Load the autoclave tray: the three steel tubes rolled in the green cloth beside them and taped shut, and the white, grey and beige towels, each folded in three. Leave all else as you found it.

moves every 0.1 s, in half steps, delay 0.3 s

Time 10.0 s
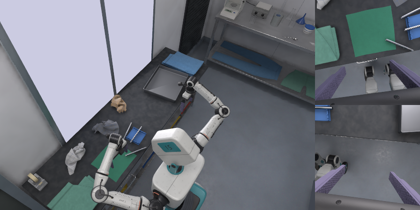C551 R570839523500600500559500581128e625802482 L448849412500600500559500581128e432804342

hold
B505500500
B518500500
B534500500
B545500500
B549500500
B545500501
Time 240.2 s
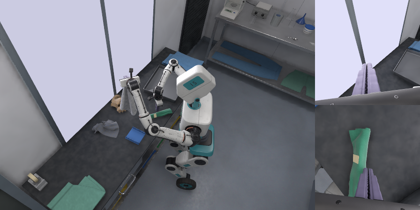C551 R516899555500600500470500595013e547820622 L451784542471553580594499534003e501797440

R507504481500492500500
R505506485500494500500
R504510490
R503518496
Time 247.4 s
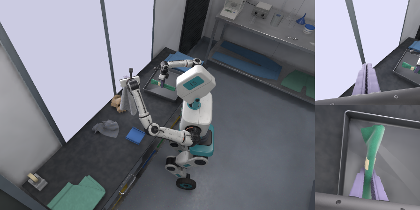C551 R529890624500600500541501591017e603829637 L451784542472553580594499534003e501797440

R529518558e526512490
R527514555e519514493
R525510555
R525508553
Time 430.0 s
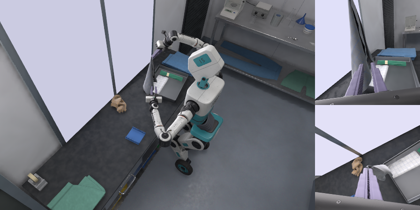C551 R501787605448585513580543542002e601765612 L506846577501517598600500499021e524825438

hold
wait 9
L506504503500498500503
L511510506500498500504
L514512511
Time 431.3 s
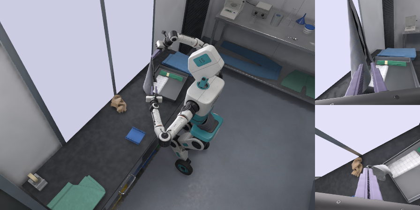C551 R501787605448585513581542541002e601765612 L507846577501517598600500499021e524826438

L514514511
L516516511500502500503
L516514511
L511508508
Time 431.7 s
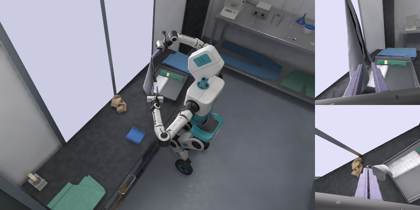C551 R501787605448585513581542541002e601765612 L509848579500517598600500500025e523826439

hold
hold
L502502502
L507506507500500500503
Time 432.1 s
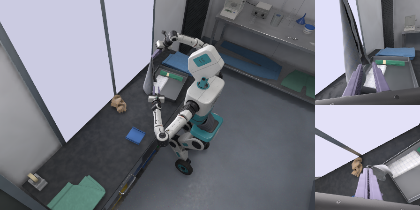C551 R501787605448585513581542541002e601765612 L511850581501517599600500499028e521829440

L512508512
Re500500498 L513508516e486522512
L511508520e483534515
L506506525e482542521
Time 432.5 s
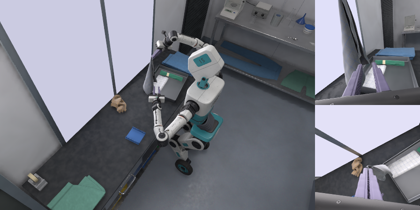C551 R501787605448585513581542541002e601765612 L512851582501517599600500499028e520830441

L505504531e477542529
L503508533e479550531
L496506534
L497506532
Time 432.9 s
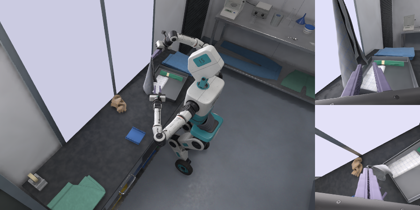C551 R501787605449585513581542541002e601765612 L514852586502517599600500498031e517836444

L495506530
L494504523
L493504519
L489502514
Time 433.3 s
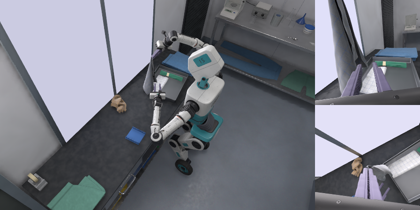C551 R501787605448585513581542541002e601765612 L514854594501517599600500499031e512847452

L486502510
L487500506
L485500506
L483500505
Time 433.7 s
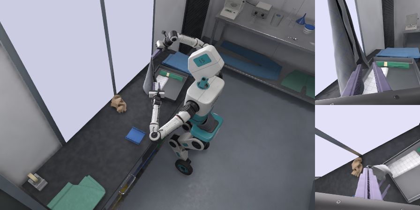C551 R501787605448585513581542541002e601765612 L512855598501517599600500499031e510851456

L485500504
L485502504
L483500503500498500500
L485500504
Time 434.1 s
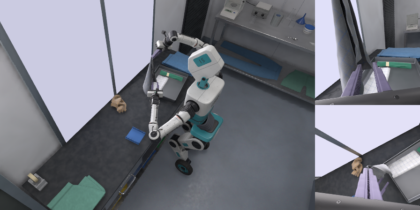C551 R501787605448585513581542541002e601765612 L509855599501517599600500499031e508850457

L486500502
L487500502
L490500500
L492502501
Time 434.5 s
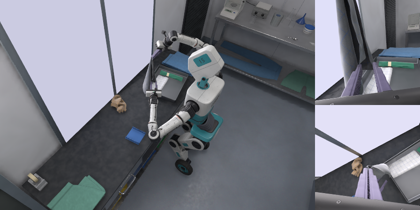C551 R501787605448585513581542541002e601765612 L505855600500517599600500500031e508850458

L492502501
hold
hold
L500498500
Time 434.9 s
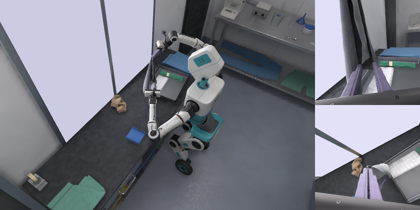C551 R501787605448585513581542541002e601765612 L503855600500517599600500500031e507849458

hold
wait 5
L500496500
L500490502500500500503
L499484504
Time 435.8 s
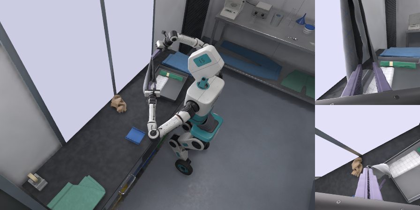C551 R501787605448585513581542541002e601765612 L503855600500517599600500500031e507848458

L501484504500500500504
L502482502
L502480502
L499482504
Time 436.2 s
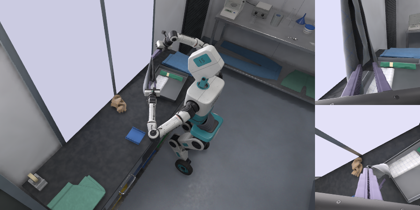C551 R501787605448585513581542541002e601765612 L503853600500517599600500500031e507848459

L499486504500500500503
L498490502
L500492502
hold
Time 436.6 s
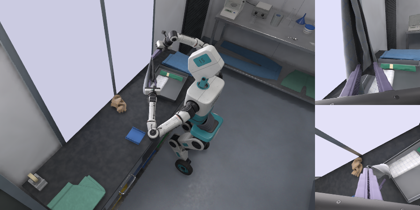C551 R501787605448585513581542541002e601765612 L503849601500517599600500500035e506848460

hold
hold
L498500500500500500493
hold
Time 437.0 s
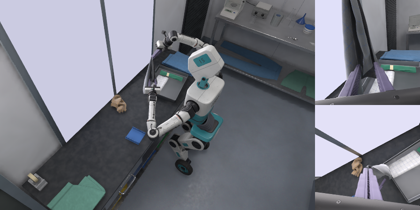C551 R501787605448585513581542541002e601765612 L503847601500517599600500500038e506848461

hold
hold
hold
hold
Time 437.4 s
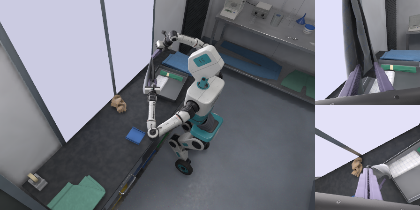C551 R501787605448585513581542541002e601765612 L503847601500517599600500500031e506847461

L498500500500500500492
hold
L498500502500500500493
L496500501
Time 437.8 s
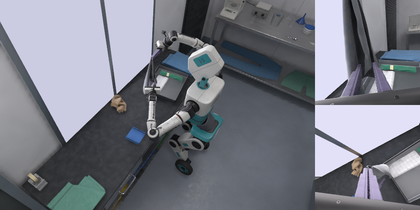C551 R501787605448585513581542541002e601765612 L503847601500517599600500500031e506847461

L496500499500500500493
hold
L498500500
L498500500500500500495
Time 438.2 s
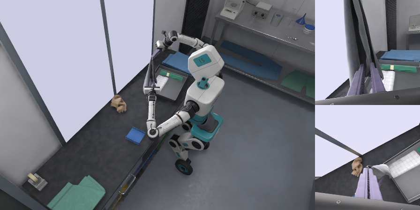C551 R501787605448585513581542541002e601765612 L502847601500517599600500500008e505847461

hold
hold
hold
hold
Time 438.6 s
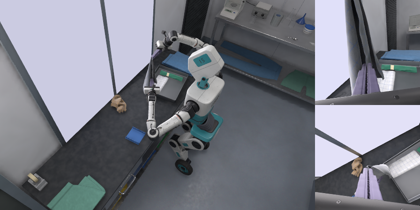C551 R501787605448585513581542541002e601765612 L502847601500517599600500500002e505847461

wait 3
R505500505496502501500 L501492494496502499500
R512502510492504501500 L500484488490504498500
R518502513487506502500e518498536 L501476482488504500500
R518502515486506502500e519500542 L502474478486504500500
R519502518486508502500e524500541 L502472476484504499500
R523502518484508501500e528500537 L502470476484506499500
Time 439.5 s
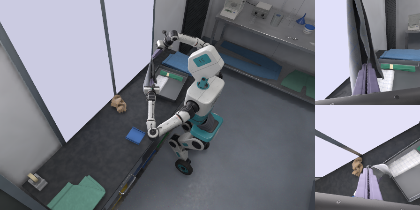C551 R503787606448585512581544539002e602764614 L501845600501520598600499499002e505845460

R525504519483508503500 L502468474482506499500
R525504520481508503500 L503466472482506499500
R525502520482510501500 L503466470482506499500
R525504520482510501500 L503464470482506501500
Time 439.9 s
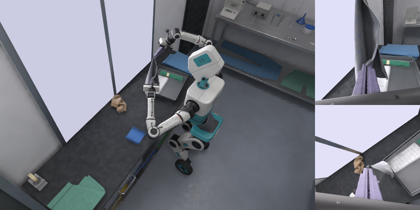C551 R507788610447585505582549529002e607764623 L502839595504531595600499496002e505840459

R527504521482510501500 L505464472480506501500
R527504521481510503500e529516545 L506466475480506501500
R527504521482510501500 L506470475483504503500e488472520
R527504521482510501500 L506470477485504506500
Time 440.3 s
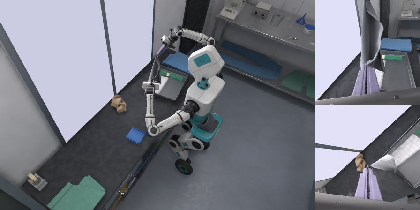C551 R512788614446584497583554516002e614765631 L502832588508544589600497492002e503836461

R528504517482508499500 L510472479485504506500
R528506517484508499500 L511476484485502506500
R526506517484510499500 L512478488486502508500
R526506515482512499500 L514480490488502510500
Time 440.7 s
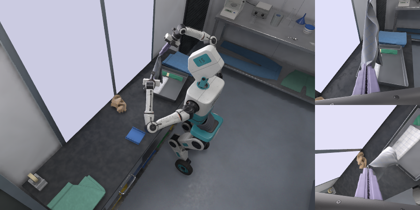C551 R518789619445583489583556502002e621768640 L504825582510556582599498489002e500830466

R528508513482512497500 L514480492490502512500
R530512513482512497500 L515480494490504512500
R531512511481512495500e525524531 L519480495488504512500
R533514510481512495500e525526531 L521480497488502512500
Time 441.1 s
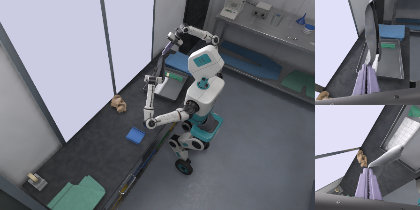C551 R524791622444581483583555489002e627771646 L507820579508565576599502487002e498825472

R533516510481514495500 L520482499487502514500
R533514508480514497500 L523482498489504514500
R533514508481512495500 L524480500489502514500
R533516510481512495500 L524482502489502514500
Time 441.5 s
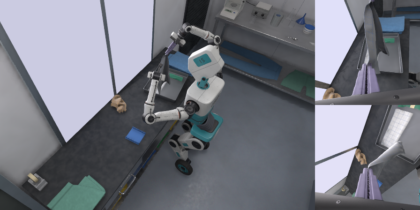C551 R530793625445580477583550474002e633775652 L511815578503572570598510485002e496819478

R533518510481512495500 L524484504490504512500
R535516508481512495500 L524484504492504513500
R533516510483510493500 L524486504492502513500
R533514510485508493500 L524488504492502511500
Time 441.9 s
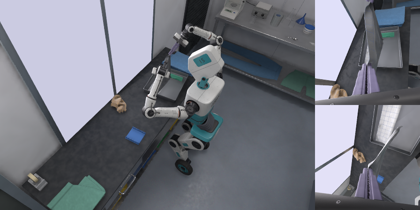C551 R538797627445578471581542459002e641780657 L516811578496577563596519482002e496811486

R531514511487506494500 L523490506492502509500
R531512511489506496500 L523492508495502507500
R528510513489504496500 L521494510495500505500e511472516
R528508515491500494500 L521498510495500503500e513470508
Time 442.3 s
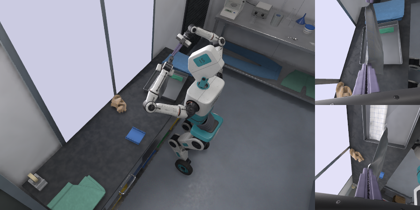C551 R545800629446576465579532448002e647785661 L521808579491581558594527478002e497804493

R526508517493498495500 L523498510497502504500e511474506
R526506517495498495500 L522500512498502502500e509480510
R527506519494498497500 L524502514496502499500e507484517
R529506521494498497500 L526504517494502497500e506488523
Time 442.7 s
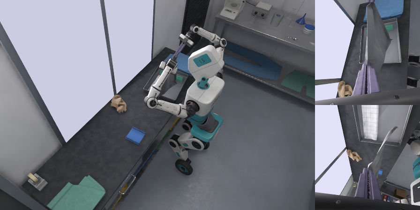C551 R551802632447575460578525443002e652789663 L526807582488583554593529476002e499797497

R529506523495496495500 L527504519495504495500
R529506523497496495500 L527504519495504495500
R529506523497496495500 L527504521495504495500
R529504523497496495500e512508500 L531504521493504495500
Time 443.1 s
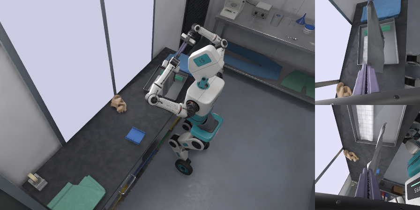C551 R557804636450574456580521443002e656792664 L531807585488585552592529474002e501793501

R527504523496496497500e512506500 L531506521493504493500
R527504523496496497500 L529506521493504493500
R525504520497496495500 L527506521493504493500
R525504520497496495500 L527506521493504493500
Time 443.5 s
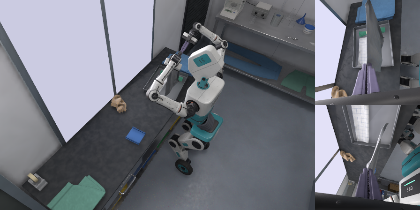C551 R563805641453574452582516445002e658795665 L537808589493588548593523470002e503791508

R523504518498496498500 L525504519495504493500
R520504516498496498500 L524504516495504493500
R518502515498496498500 L520504516495504495500
R516502515 L516504513497504495500
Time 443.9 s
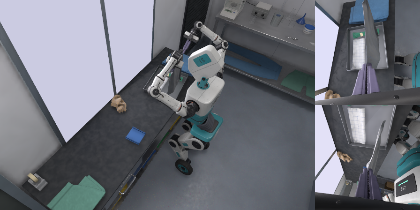C551 R569806646456574449584513447002e659797666 L543810594500590543593516466002e505790516

R512502510498498498500 L514502511497502495500
R509502508498498498500 L511500508
R505502505
L502500500500502500500
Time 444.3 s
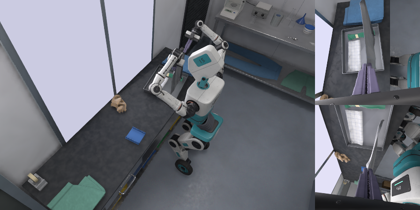C551 R573806650459574447586512450002e660799666 L547810598505592540592511463002e506790521

hold
hold
hold
hold
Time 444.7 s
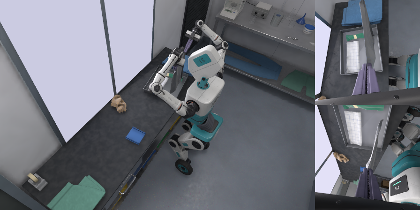C551 R574807651460574446586510450002e660799666 L549810599506592539592510463002e507789522

hold
hold
hold
hold
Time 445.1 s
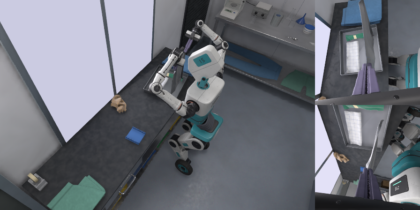C551 R574807651460574446586510450002e660799666 L549810599506592539592510462002e507790522

hold
hold
hold
hold
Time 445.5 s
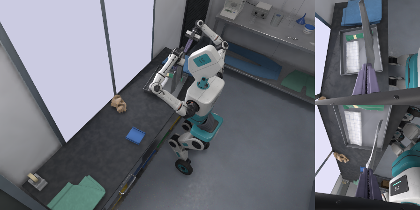C551 R574807651460574446586510450002e660799666 L549811599506592539592510462002e507790522

hold
hold
hold
hold
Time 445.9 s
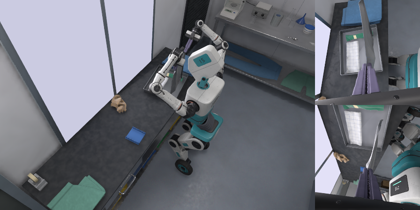C551 R574807651460574446586510450002e660799666 L549810599506592539592510462002e507790522

hold
hold
hold
hold
hold
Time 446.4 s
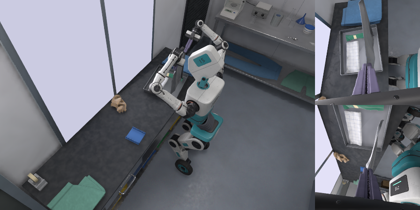C551 R574807651460574446586510450002e660799666 L549810599506592539592510462002e507790522

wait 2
R498506500 L498506502498500500500
R496514501 L496514501
R496520501 L496518501
R496522501 L496520499498500502500
R496524501 L494522499
R496526501 L494524501498500502500
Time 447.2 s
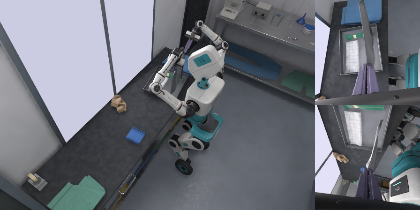C551 R573808651460574446586510450002e660799667 L549812599506592538592509462002e506790523

R493526503 L494522501e495506495
R493526503 L494522501498500500500e495506493
R494524501e506504499 L494522501
R496524501 L494522501
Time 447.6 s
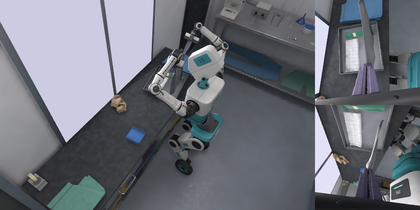C551 R572813651460574446586510450002e661802667 L547817599505593537592510462002e505793523

R495520503 L494520501
R493520503 L494518501
R493518503 L493516503
R493516503 L493516503
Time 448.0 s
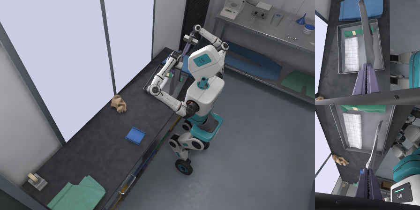C551 R571819652460574446586511450002e662803668 L546822599505593536592509462002e504794521

R493516505 L493518503
R493518505 L491518505500500502500
R489520506 L487518506
R486520508 L487520506498500502500
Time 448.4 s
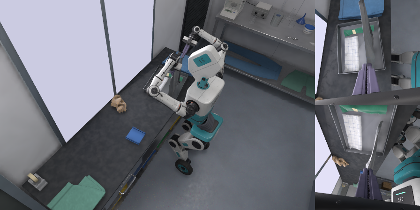C551 R570823652460574446586510450002e662805668 L545825600505593536592509462002e502797521

R483522507 L483522507
R480522509 L480522509497500504500
R478522510 L478524510
R478524512 L478524510497498504500
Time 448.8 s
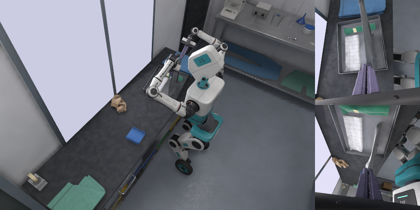C551 R567827653460574446586510450002e661806669 L542830601504594535592510462002e501799521

R478524512 L476524510
R478526510 L476524510497500504500
R476526512502500502500 L474526510
R476526512e481496503 L476526512500500502500
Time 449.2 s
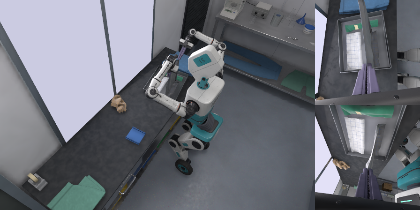C551 R563832656460574446586510450002e658806670 L537835603502594533592511463002e500802522

R474528512502498502500e479496503 L474526512499498504500
R473528514 L472528511
R473528514 L471528513499500504500
R473528514502498502500 L471528513499500504500
